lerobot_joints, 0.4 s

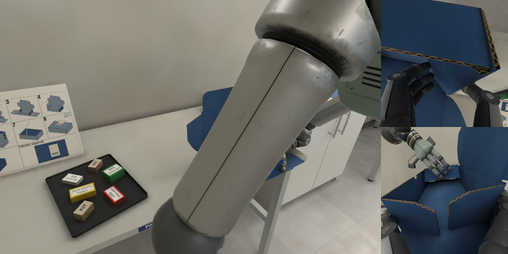R joints 33 31 -76 44 -44 67 89, 427 -105 32, 0 99 -11, 100 0 -4, 126, tips 0 -99 128, 23 97 132, 0 94 134, -23 93 134. L joints 1 34 -62 113 34 -58 -49, 430 101 60, 62 -9 -78, -2 99 -14, 45, tips 0 34 144, 23 -35 146, 0 -29 146, -23 -29 146. Torso joints 868. Base. Camera -91 509 577, 76 -43 -48, -48 -88 2
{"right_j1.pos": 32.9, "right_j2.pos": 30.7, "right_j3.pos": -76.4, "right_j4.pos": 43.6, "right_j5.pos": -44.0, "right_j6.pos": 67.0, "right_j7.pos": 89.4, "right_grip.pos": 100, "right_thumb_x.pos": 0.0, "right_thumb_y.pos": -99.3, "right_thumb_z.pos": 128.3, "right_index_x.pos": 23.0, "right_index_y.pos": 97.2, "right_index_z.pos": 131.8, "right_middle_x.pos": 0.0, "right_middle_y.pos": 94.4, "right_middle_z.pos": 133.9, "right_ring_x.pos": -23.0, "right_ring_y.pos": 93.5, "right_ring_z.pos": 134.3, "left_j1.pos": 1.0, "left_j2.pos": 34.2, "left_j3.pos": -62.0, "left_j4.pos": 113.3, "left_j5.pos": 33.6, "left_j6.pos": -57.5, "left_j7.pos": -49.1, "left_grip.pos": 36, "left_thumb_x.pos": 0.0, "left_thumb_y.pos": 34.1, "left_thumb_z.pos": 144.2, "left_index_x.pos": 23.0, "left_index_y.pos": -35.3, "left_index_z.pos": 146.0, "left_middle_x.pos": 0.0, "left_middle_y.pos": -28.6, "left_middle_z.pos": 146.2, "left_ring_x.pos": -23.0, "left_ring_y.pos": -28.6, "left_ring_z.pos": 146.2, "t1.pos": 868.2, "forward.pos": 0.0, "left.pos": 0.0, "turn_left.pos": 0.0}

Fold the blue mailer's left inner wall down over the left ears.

{"right_j1.pos": 33.6, "right_j2.pos": 29.4, "right_j3.pos": -78.4, "right_j4.pos": 41.4, "right_j5.pos": -44.5, "right_j6.pos": 68.9, "right_j7.pos": 90.8, "right_grip.pos": 100, "right_thumb_x.pos": 0.0, "right_thumb_y.pos": -97.1, "right_thumb_z.pos": 130.1, "right_index_x.pos": 23.0, "right_index_y.pos": 94.3, "right_index_z.pos": 133.7, "right_middle_x.pos": 0.0, "right_middle_y.pos": 91.6, "right_middle_z.pos": 135.3, "right_ring_x.pos": -23.0, "right_ring_y.pos": 88.6, "right_ring_z.pos": 136.9, "left_j1.pos": 7.3, "left_j2.pos": 26.9, "left_j3.pos": -77.2, "left_j4.pos": 105.1, "left_j5.pos": 68.1, "left_j6.pos": -54.9, "left_j7.pos": -76.3, "left_grip.pos": 24, "left_thumb_x.pos": 0.0, "left_thumb_y.pos": 23.0, "left_thumb_z.pos": 142.6, "left_index_x.pos": 23.0, "left_index_y.pos": -28.5, "left_index_z.pos": 145.5, "left_middle_x.pos": 0.0, "left_middle_y.pos": -23.5, "left_middle_z.pos": 145.7, "left_ring_x.pos": -23.0, "left_ring_y.pos": -23.5, "left_ring_z.pos": 145.7, "t1.pos": 867.7, "forward.pos": 0.0, "left.pos": 0.0, "turn_left.pos": 0.0}
